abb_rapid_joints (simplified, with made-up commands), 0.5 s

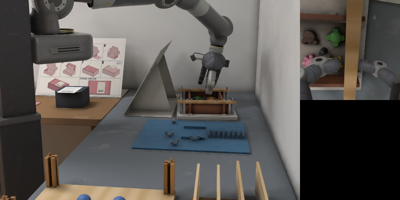R joints 14 81 41 47 -59 79 -59, 767 63 57, -11 13 -99, 62 78 4, 32, tips 0 -29 158, 30 122 159, 0 26 160, -30 122 159. Torso joints 865. Base. Camera -451 -1319 453, 54 81 -23, 83 -55 -1
MoveAbsJ [13.8,81.2,41.3,47.4,-59.1,79.5,-59.5], v10, fine, tool0;
g_MoveTo 31.7;
Set_thumb [0.0,-29.0,157.9];
Set_index [30.3,122.2,159.2];
Set_middle [0.0,26.0,160.5];
Set_ring [-30.3,122.3,159.2];
Set_torso [865.4];
Set_base [0.0,0.0,0.0];

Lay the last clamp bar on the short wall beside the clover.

MoveAbsJ [17.8,79.6,43.0,53.7,-60.9,76.8,-57.2], v60, fine, tool0;
g_MoveTo 28.4;
Set_thumb [0.0,-28.9,157.9];
Set_index [30.3,126.0,155.4];
Set_middle [0.0,24.8,159.3];
Set_ring [-30.3,125.5,156.0];
Set_torso [866.3];
Set_base [0.1,0.0,0.0];
